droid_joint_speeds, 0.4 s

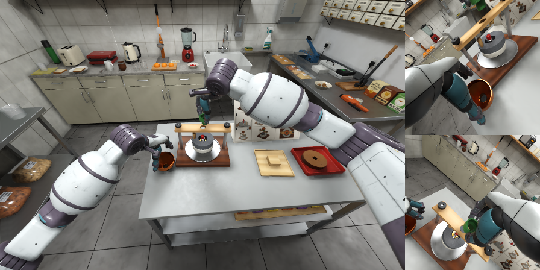R joints 77 33 -65 108 47 -84 50, 692 -3 267, -2 0 -100, 96 29 -2, 39, tips 22 27 153, 34 87 155, 8 86 154. L joints 27 40 -24 123 33 -80 23, 586 199 104, 0 0 -100, -96 30 0, 119, tips 22 12 152, 34 -127 155, 9 -128 155. Torso joints 555. Base. Head 1 44. Camera 128 1 689, 72 1 -69, 1 -100 0

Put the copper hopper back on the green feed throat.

[-0.05, -0.04, -0.03, -0.08, -0.06, 0.06, -0.02, 0.80, 0.000, 0.000, 0.000, 0.000, 0.000, 0.000, 0.000, 0.000, 0.000, 0.00, 0.00, 0.00, 0.00, 0.00, 0.00, 0.00, 0.00, 0.000, 0.000, 0.000, 0.000, 0.000, 0.000, 0.000, 0.000, 0.000, 0.000, 0.000, 0.000, 0.000, 0.00, 0.00]
